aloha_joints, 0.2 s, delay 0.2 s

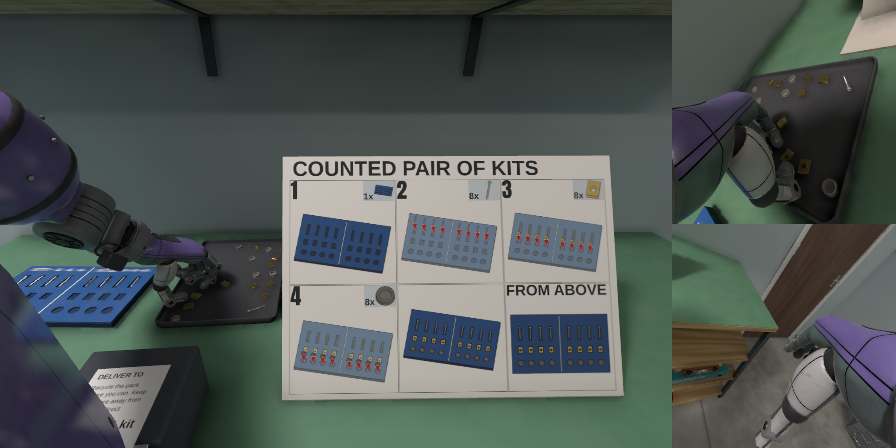R joints -52 63 134 130 106 -79 19, 332 -398 239, 18 0 -98, 98 0 18, 96, tips 15 -12 123, 21 106 124, 4 106 125, -13 107 122. L joints 41 134 -67 111 52 20 61, 332 557 5, 4 0 -100, -99 -10 -4, 12, tips 18 -28 106, 17 -66 108, 7 -43 74, -10 -40 66. Torso joints 257. Base. Head 45 27. Camera 194 65 369, 63 63 -45, 71 -71 0
[0.721, 2.342, -1.168, 1.934, 0.911, 0.347, 1.073, 0.13, 0.018, -0.028, 0.106, 0.017, -0.066, 0.108, 0.007, -0.043, 0.074, -0.010, -0.040, 0.066, -0.914, 1.093, 2.339, 2.271, 1.849, -1.372, 0.329, 1.00, 0.015, -0.012, 0.123, 0.021, 0.106, 0.124, 0.004, 0.106, 0.125, -0.013, 0.107, 0.122, 0.257, 0.000, 0.000, 0.000, 0.787, 0.463]

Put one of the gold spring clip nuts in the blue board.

[0.734, 2.313, -1.171, 1.929, 0.919, 0.321, 1.055, 0.13, 0.018, -0.028, 0.106, 0.017, -0.066, 0.108, 0.007, -0.043, 0.074, -0.010, -0.040, 0.065, -0.916, 1.096, 2.342, 2.272, 1.848, -1.373, 0.332, 1.00, 0.015, -0.012, 0.123, 0.021, 0.106, 0.124, 0.004, 0.106, 0.125, -0.013, 0.107, 0.122, 0.257, 0.000, 0.000, 0.000, 0.787, 0.463]
